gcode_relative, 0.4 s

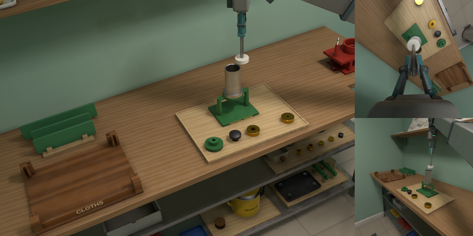R 766 -449 366, 0 0 -100, 61 79 0, 11. Camera 1422 634 1035, -26 -73 -63, -91 41 -10

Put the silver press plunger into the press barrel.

G91 G1 X16.2 Y-7.2 Z-10.2 A0.2 B-0.2 C5.9 S0.0
